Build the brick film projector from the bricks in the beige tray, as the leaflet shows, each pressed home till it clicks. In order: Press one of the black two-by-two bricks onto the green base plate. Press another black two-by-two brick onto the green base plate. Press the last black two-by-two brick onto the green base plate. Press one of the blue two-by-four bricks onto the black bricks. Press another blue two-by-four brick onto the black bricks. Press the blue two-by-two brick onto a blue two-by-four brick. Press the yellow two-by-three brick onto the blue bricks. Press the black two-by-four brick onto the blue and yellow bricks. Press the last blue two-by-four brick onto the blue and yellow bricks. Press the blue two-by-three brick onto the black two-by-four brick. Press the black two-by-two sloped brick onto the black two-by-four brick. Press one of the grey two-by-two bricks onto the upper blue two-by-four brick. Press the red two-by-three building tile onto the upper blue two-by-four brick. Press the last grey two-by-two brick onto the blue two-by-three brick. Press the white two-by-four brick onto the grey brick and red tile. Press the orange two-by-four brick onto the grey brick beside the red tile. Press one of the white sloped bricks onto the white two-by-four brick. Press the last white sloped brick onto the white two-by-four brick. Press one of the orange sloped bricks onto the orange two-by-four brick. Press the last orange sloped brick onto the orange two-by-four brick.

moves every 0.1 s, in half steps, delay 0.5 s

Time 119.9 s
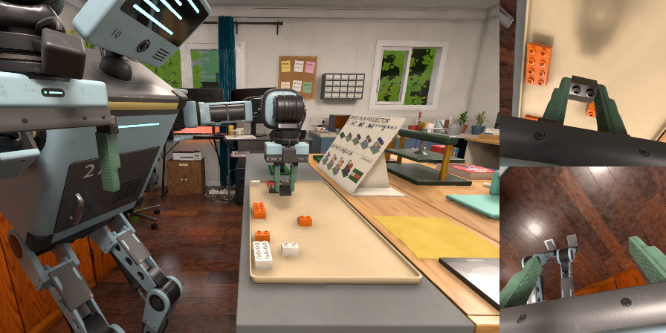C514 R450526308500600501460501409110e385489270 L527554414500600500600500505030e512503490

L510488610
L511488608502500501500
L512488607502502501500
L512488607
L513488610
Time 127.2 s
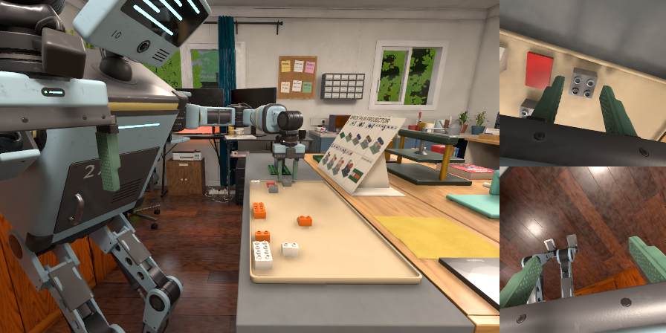C514 R450526308500600500460500409110e385489270 L537568467500600500600500508045e489511527

L500500500500500500460
L500500500500500500465
hold
hold
hold
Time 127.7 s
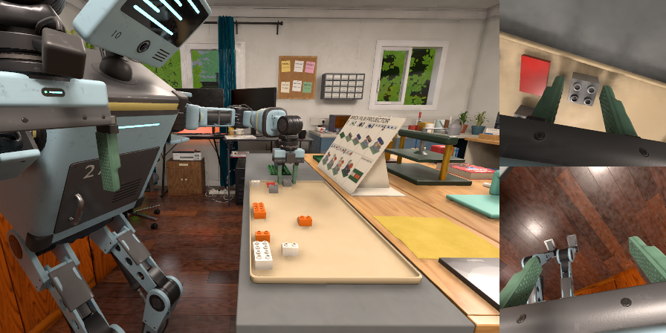C514 R450526308500600500460500409110e385489270 L537570467500600500600500508043e489511527

L500486500
L499472502500502500500
L499454504
L499442514500502500500
L500438541500502500500
L500440571
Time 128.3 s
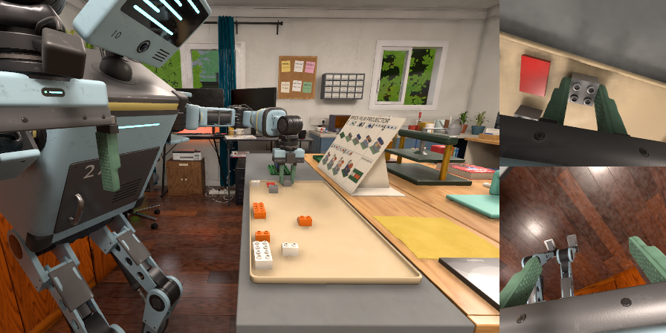C514 R451526308500600500460500409110e385489270 L537569467500600500600500508030e489511527

L500446590500502500500
L499454594
L500466597502502501500
L502478601
L500490602
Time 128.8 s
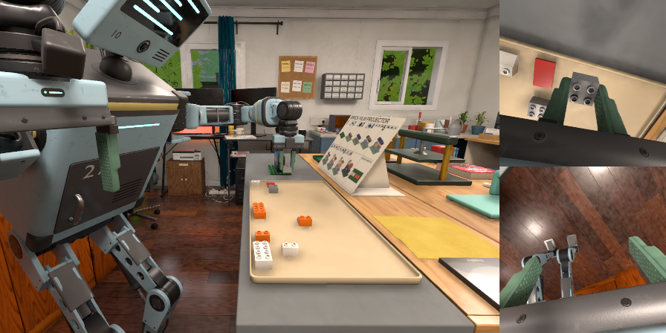C514 R451526308500600500460501409110e385489270 L537554475500600500600500507030e484508531

L499498604500502500500
L501500605
L501502605501502498500
Re498500499 L499502601e472506513
L499502594503502500500
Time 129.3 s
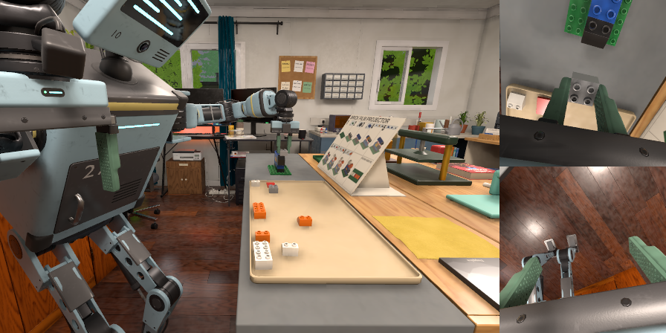C514 R450526308500600500460501409110e385489270 L537546502500600500600500505030e471507540

L501504580502502501500
L498508560500502500500
L500508538501502498500
L501508524
hold
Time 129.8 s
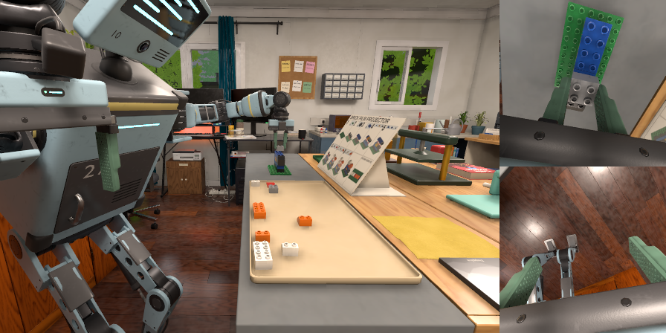C514 R450526308500600500460501409110e385489270 L537546530500600500600500503030e462507544

L500502503
hold
hold
L500504500
L500510500
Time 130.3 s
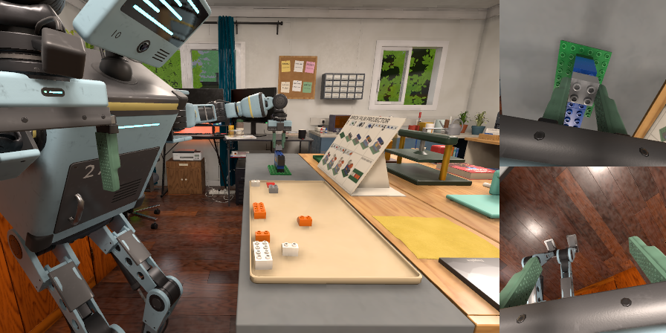C514 R451526308500600500460500409110e385489270 L537548540500600501600500502030e461507544

L499512502
L499508502
L500504500
hold
hold
L500512500
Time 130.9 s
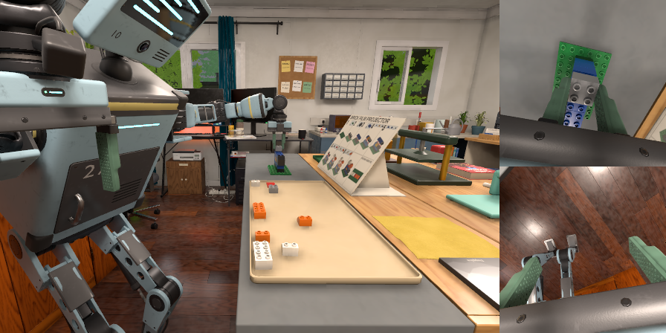C514 R450526308500600500460500409110e385489270 L537550541500600501600500502030e461507545

L499520502
L499524502
L499526504
hold
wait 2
L500512500
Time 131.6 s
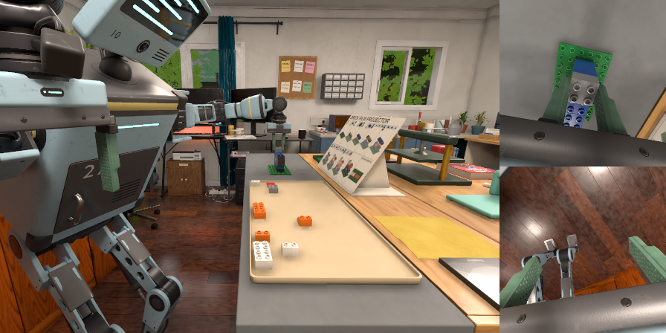C514 R450526308500600501460501409110e385489270 L537551541501600501600499502030e460507545

L500500500500500503515
L500498500
hold
hold
hold
L501500498
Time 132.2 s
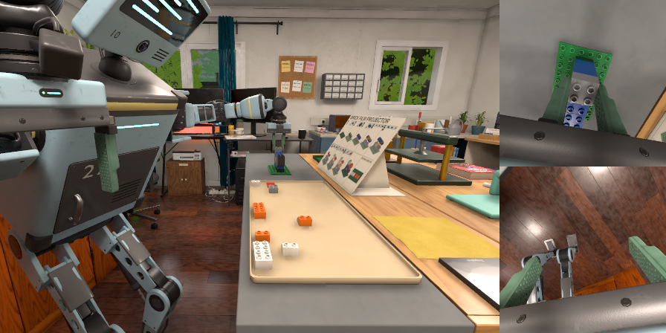C514 R450526308500600500460500409110e385489270 L537551541500600500600500501033e460507545

hold
hold
hold
L500486500
L500472497
L497462485
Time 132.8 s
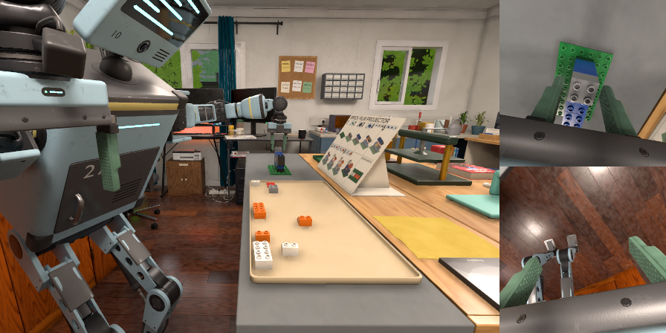C514 R450526308500600500460500409110e385489270 L537551540499600501600501501045e461507545

L493462464
L488476434
L483492412
L480500403500498500500
L480504400
L480510400
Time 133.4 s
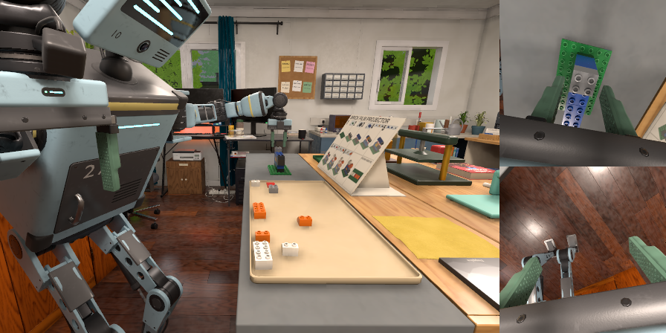C514 R450526308500600500460500409110e385489270 L536544538500600501600500502045e461507544

L480518400
L480526403
L481532405
L482538409499498502500
L482540409
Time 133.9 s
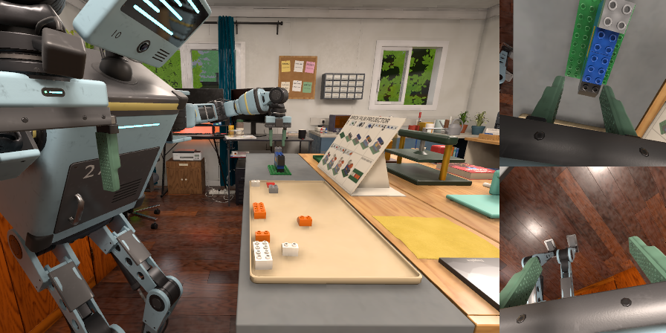C514 R450526308500600500460500409110e385489270 L532543514500600501600500502045e464506543

L482542409
L483542412
Re500502500 L486536428e538502474
L489530443
L494520459498498499500
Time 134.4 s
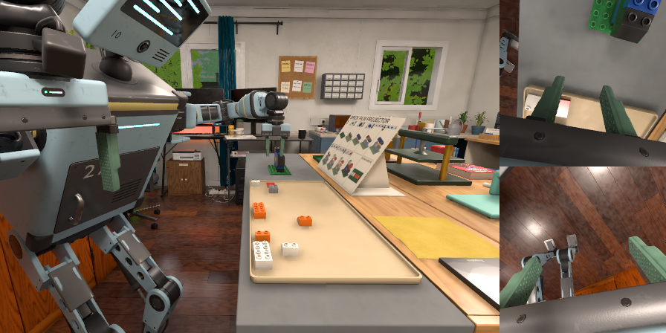C514 R450526308500600500460500409110e385489270 L526552485500600501600500503045e472507539

L494516475
L497506488
hold
hold
hold
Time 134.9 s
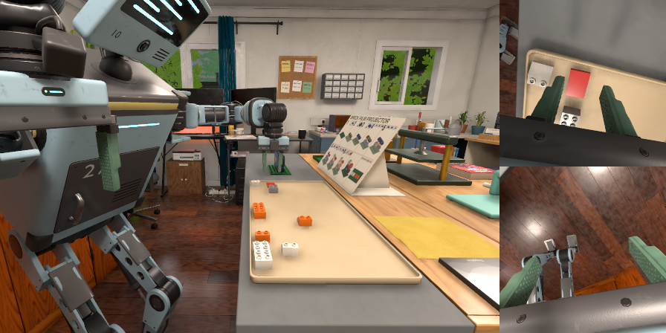C514 R451526308500600500460500409110e385489270 L523561468500600501600500503045e482509533

L499510502
L500520500
L500530500
L500534500
L500530500
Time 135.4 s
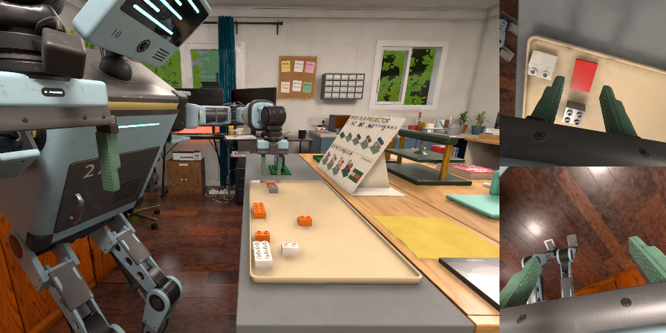C514 R450526308500600500460500409110e385489270 L522562465500600500600500504045e483509532

L500522500
L500516500
hold
L500502500
L500500500500500500460
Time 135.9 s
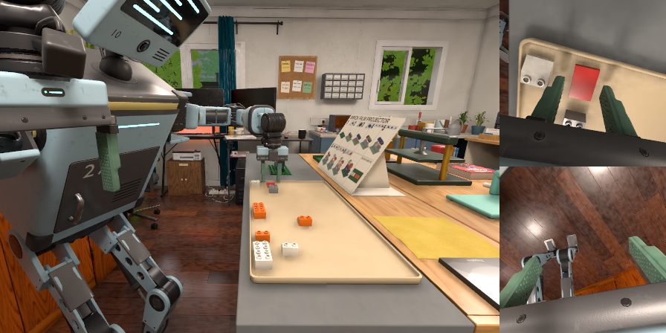C514 R450526308500600500460500409110e385489270 L522569465500600500600500504045e483510532

L500500500500500500460
L500500500500500500462
hold
hold
hold
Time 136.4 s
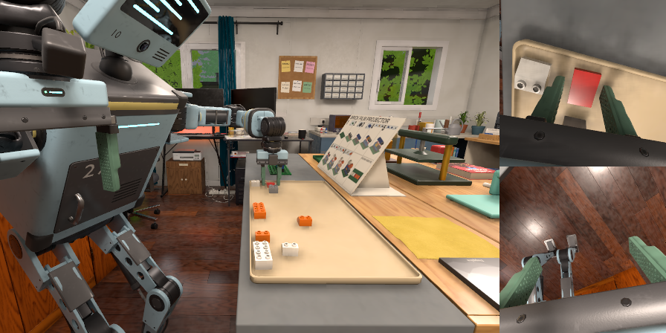C514 R450526308500600500460500409110e385489270 L522571465500600500600500504038e483511532

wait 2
L502488501
L502474501
L500458503
L503444510500502500500
L507436533
L512434558
L517438572
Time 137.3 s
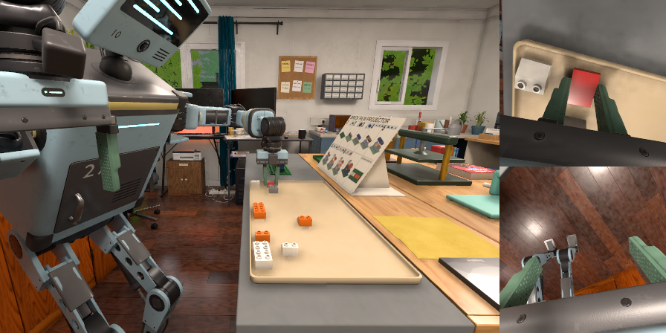C514 R451526308500600500460500409110e385489270 L522569465500600500600500504030e483510532

L518444578
L519452582500502500500
L520462587
L522476591
L522486594
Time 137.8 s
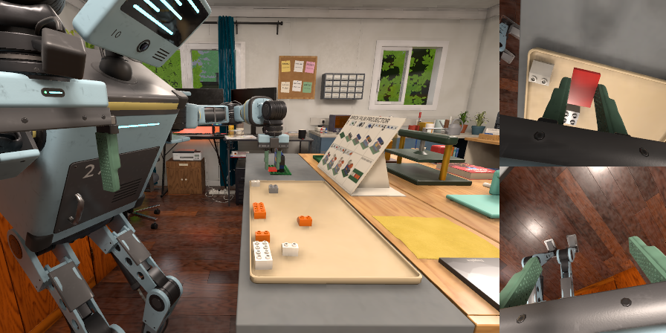C514 R450526308500600500460501409110e385489270 L524554474500600500600500503030e477507536

L521496596e476504514
L521502596e480506512
L522502594e484506510
L521502586501502498500
L517506572
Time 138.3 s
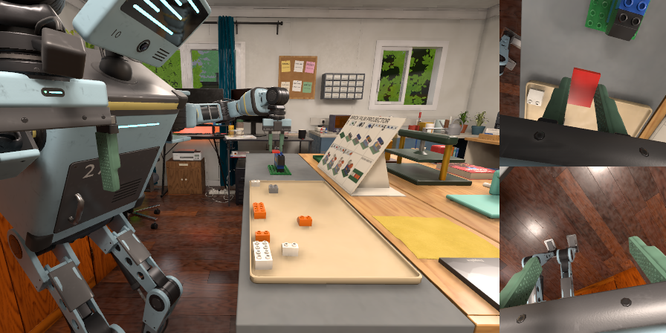C514 R450526308500600500460501409110e385489270 L530543498500600499600500502030e467506542

L512508556
L509508537
L505508519
L502504507
hold
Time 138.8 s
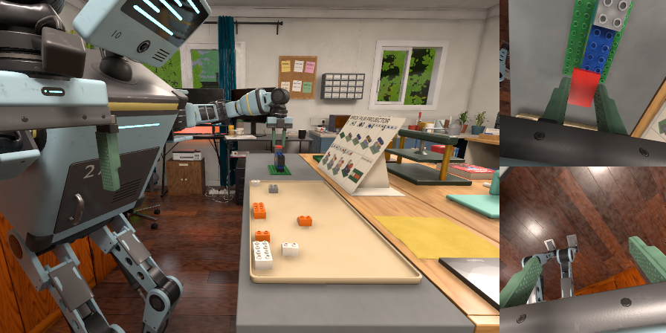C514 R451526308500600500460501409110e385489270 L535543523500600499600500502030e463507544

L502500501
hold
L500502500
L500510500
L500518500
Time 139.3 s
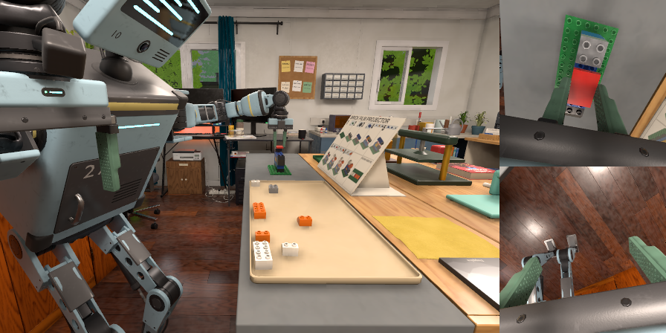C514 R450526308500600500460500409110e385489270 L537545530500600500600500502030e462507544

L500520500
L499518502
L499516502
L500512500
L500510500
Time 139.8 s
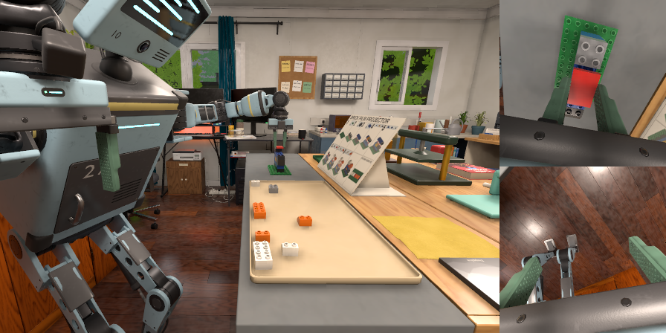C514 R450526308500600500460500409110e385489270 L537547530500600500600500502030e462507544

L500508500
hold
hold
L500514503
L499524504
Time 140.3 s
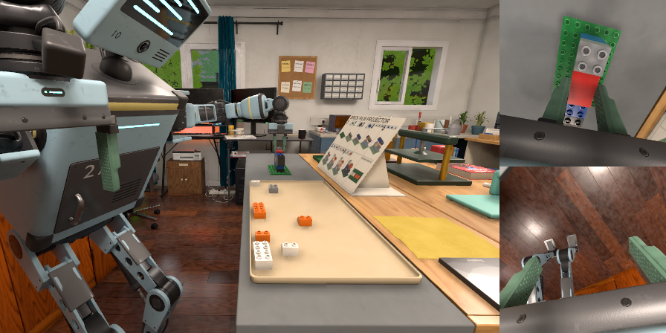C514 R450526308500600500460500409110e385489270 L537551531500600500600500502030e461507544

L499530504
L499532504500500503500
L499532504
hold
hold
L500516503
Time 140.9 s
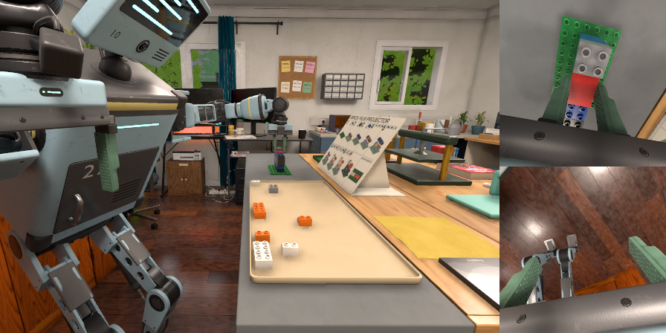C514 R450526308500600501460501409110e385489270 L537552531501600500600499501031e461507544

L499502502500500503514
L499498502
hold
hold
hold
hold
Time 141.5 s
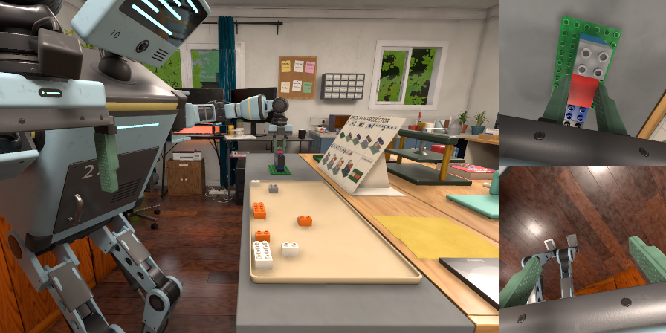C514 R451526308500600500460500409110e385489270 L537552531501600500600499501039e461507544

L501484498
L500468497
L498456486500502500500
L495454468
L489470433
L483490405
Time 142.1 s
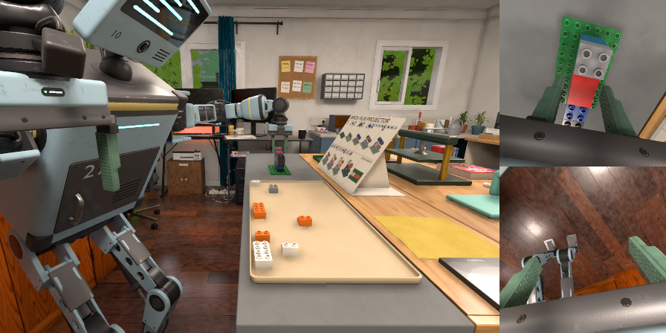C514 R451526308500600500460500409110e385489270 L537552531500600500600500501045e461507544

L480506393
L480512390
L480520393
L481524395499502502500
L482530394
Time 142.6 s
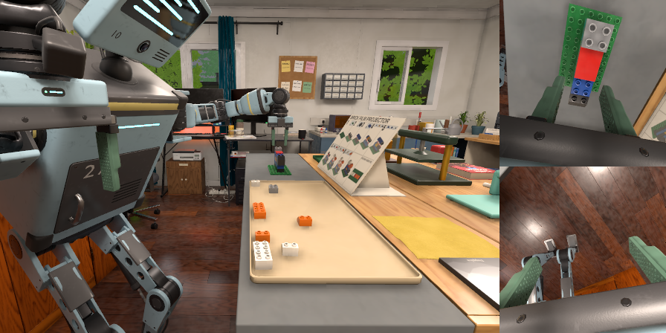C514 R450526308500600500460500409110e385489270 L535542520501600500600499500045e464506543

L484532395
Re500502500 L482534397500500500500e552502467
L482534397e555500462
L483532399e556500458
L483534402499502502500e558508449
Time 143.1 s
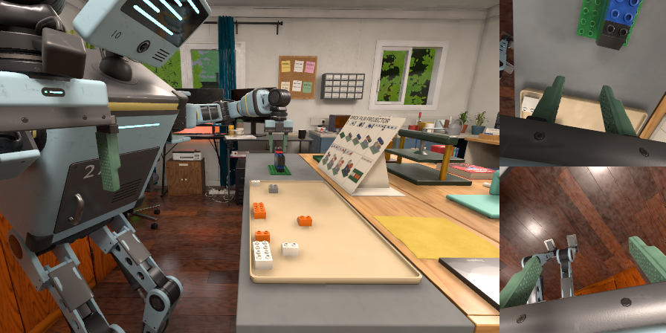C514 R450526308500600500460500409110e385489270 L530547491500600500600500500045e473507539

L486530418e550508453
L487526436
L491520457
L494514472
L498508486
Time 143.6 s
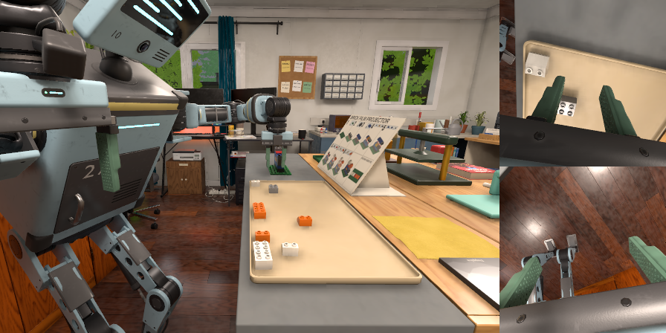C514 R450526308500600500460500409110e385490270 L525556463500600500600500500045e488508528

hold
hold
hold
L500514500
L501528498
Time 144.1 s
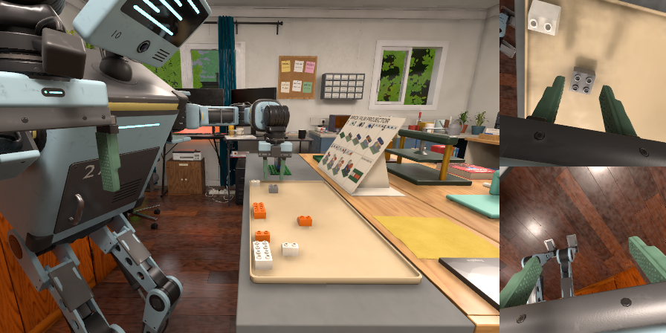C514 R450526308500600500460500409110e385490270 L523562449500600500600500499045e495510521

L500534500
L500530500
L500522500
L500512500
L500506500
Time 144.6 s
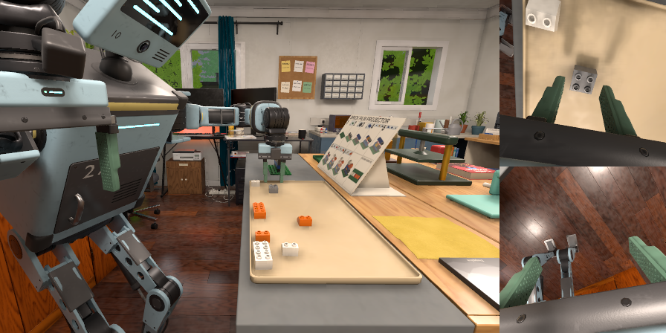C514 R450526308500600500460500409110e385490270 L523566448500600500600500499045e495511521

hold
hold
L500500500500502500460
L500500500500502500460
L500500500500500500461
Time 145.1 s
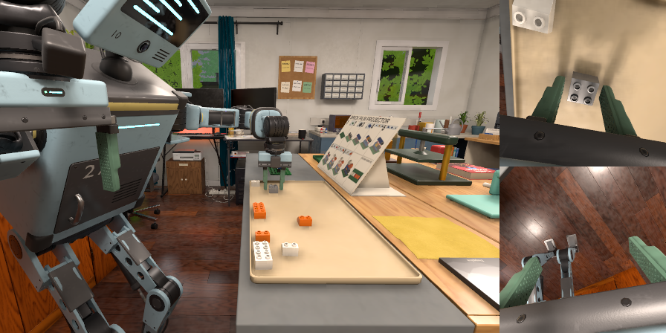C514 R450526308500600500460500409110e385490270 L523570449500600500600500499045e495512521

hold
hold
hold
L500486500
L500472500
L501456506
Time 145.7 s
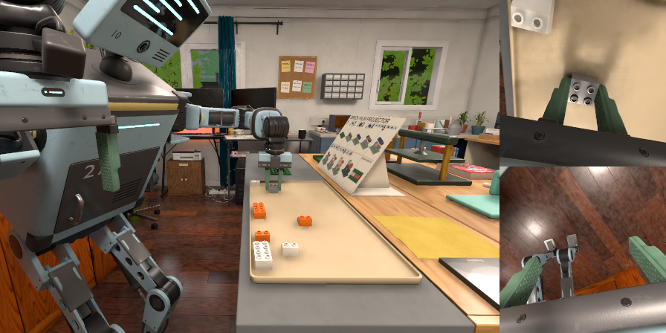C514 R450526308500600500460500409110e385490270 L523570449500600500600500498030e495512521

L503444515
L509442543500498500500
L516448574
L518456591
L518460593
L518460593
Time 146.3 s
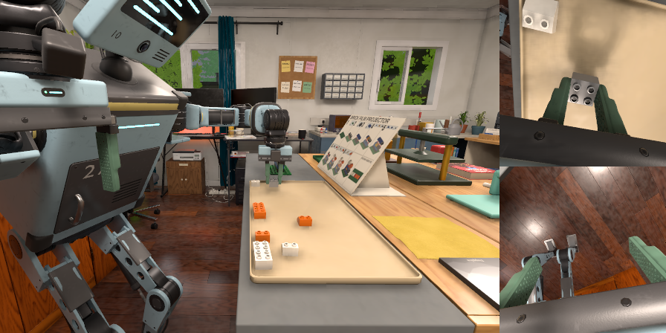C514 R450526308500600500460501409110e385490270 L523560451500600499600500498030e494510522

L519460595
L519466595
L521472596
L521480599501498498500
L520490600
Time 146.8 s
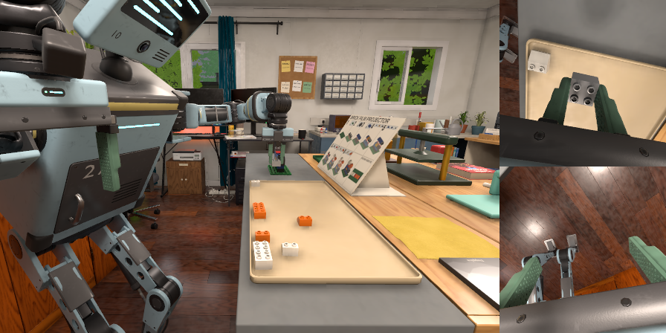C514 R450526308500600501460501409110e385490270 L528547476500600499600500499030e481507534

L519498599
L519502592
L517506575
L512508558
L507508539502498501500
